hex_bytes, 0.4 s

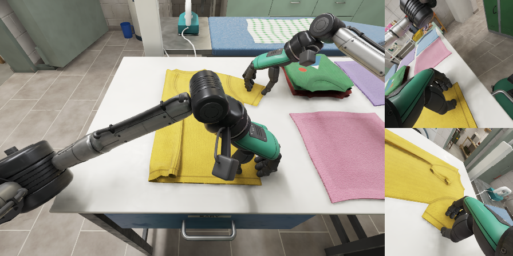R 206 366 474, 1 100 0, -88 0 48, 30, tips 15 24 125, 21 69 125, 4 69 125, -12 70 122, -28 71 110. L 126 367 189, 0 100 0, -100 0 1, 30, tips 14 -24 125, 21 -69 126, 4 -69 125, -12 -70 122, -28 -72 109. Base. Head 0 42. Camera 1282, 0 76 65, 100 0 0

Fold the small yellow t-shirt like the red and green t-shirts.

7FD814803800800800FAF8128F77B980077C7DF8007C07F08007AE8007FF7C180080180E7FB800800800F768167147C07F98827DE8008407EF80084C8007FE852801800800800800800
